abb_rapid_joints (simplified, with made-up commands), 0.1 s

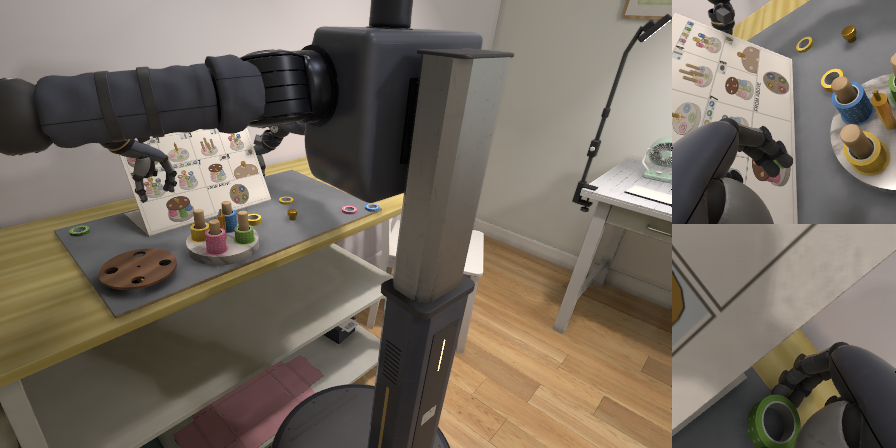R joints 64 9 -71 32 66 -39 -4, 740 -103 26, 0 0 -100, 91 42 0, 41, tips 15 19 124, 24 75 125, 6 75 125, -10 40 63, -21 39 57. L joints 74 77 -87 106 110 -50 -47, 463 307 162, 0 0 -100, -42 91 0, 58, tips 15 -10 124, 24 -84 125, 7 -84 125, -10 -40 66, -21 -39 59. Torso joints 765. Base. Camera -491 569 550, 67 -59 -45, -64 -77 4
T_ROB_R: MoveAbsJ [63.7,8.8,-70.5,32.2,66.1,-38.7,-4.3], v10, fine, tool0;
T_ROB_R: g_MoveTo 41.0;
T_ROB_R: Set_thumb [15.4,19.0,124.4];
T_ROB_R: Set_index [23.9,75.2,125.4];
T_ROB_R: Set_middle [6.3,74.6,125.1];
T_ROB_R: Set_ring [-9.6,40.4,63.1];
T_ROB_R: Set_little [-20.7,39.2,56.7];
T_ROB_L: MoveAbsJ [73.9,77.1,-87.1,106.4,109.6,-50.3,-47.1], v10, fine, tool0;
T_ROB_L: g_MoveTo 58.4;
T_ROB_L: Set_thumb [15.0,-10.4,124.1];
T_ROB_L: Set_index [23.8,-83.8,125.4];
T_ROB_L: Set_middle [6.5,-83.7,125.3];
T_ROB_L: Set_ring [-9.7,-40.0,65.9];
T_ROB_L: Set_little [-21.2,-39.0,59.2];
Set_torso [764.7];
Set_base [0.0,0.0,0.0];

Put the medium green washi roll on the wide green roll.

T_ROB_R: MoveAbsJ [64.2,10.0,-70.4,34.5,66.1,-40.5,-3.7], v100, fine, tool0;
T_ROB_R: g_MoveTo 26.5;
T_ROB_R: Set_thumb [16.0,26.5,123.5];
T_ROB_R: Set_index [23.8,71.8,125.3];
T_ROB_R: Set_middle [6.3,71.4,124.3];
T_ROB_R: Set_ring [-9.6,40.4,60.8];
T_ROB_R: Set_little [-20.3,39.2,55.6];
T_ROB_L: MoveAbsJ [73.9,77.1,-87.1,106.5,109.5,-50.3,-47.0], v10, fine, tool0;
T_ROB_L: g_MoveTo 58.7;
T_ROB_L: Set_thumb [15.0,-10.2,124.1];
T_ROB_L: Set_index [23.8,-84.0,125.4];
T_ROB_L: Set_middle [6.5,-83.9,125.3];
T_ROB_L: Set_ring [-9.8,-39.9,65.6];
T_ROB_L: Set_little [-21.0,-39.0,59.2];
Set_base [-0.1,0.0,0.0];
